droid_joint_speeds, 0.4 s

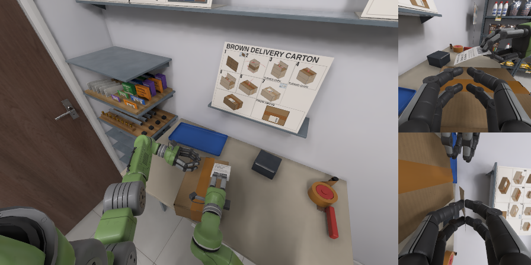R joints -54 -26 28 107 -43 -78 84, 480 0 204, 97 -8 -25, 24 -2 97, 0, tips 18 -5 146, 18 5 147, -18 6 145, -18 -4 146. L joints 18 14 53 14 124 -138 38, 551 112 181, -5 -97 -25, -100 5 0, 6, tips 19 11 146, 18 -11 147, -18 -11 147, -18 11 147. Torso joints 786. Base. Camera 114 16 789, 72 14 -68, 19 -98 0

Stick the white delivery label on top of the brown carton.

[-0.08, 0.02, 0.00, -0.02, 0.04, -0.06, 0.04, 1.00, 0.000, 0.000, 0.000, 0.000, 0.000, 0.000, 0.000, 0.000, 0.000, 0.000, 0.000, 0.000, 0.00, -0.01, 0.01, 0.00, 0.00, 0.00, 0.00, 0.96, 0.000, 0.000, 0.000, 0.000, 0.000, 0.000, 0.000, 0.000, 0.000, 0.000, 0.000, 0.000, 0.000, 0.000, 0.000, 0.000]
